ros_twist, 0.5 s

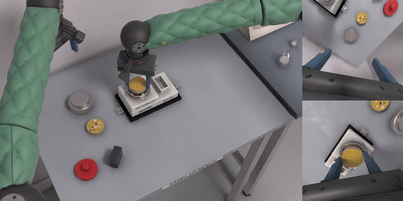R 802 180 111, 0 0 -100, 64 77 0, 55. L 900 379 234, 0 0 -100, -40 92 0, 110. Camera 116 528 1135, 49 -28 -83, -49 -87 1

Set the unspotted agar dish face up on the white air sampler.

right_twist: {linear: {x: 0.000, y: 0.000, z: -0.012}, angular: {x: 0.00, y: 0.00, z: 0.00}}
right_gripper: {position: 0.045}
left_twist: {linear: {x: 0.000, y: 0.000, z: 0.000}, angular: {x: 0.00, y: 0.00, z: 0.00}}
left_gripper: {position: 0.110}
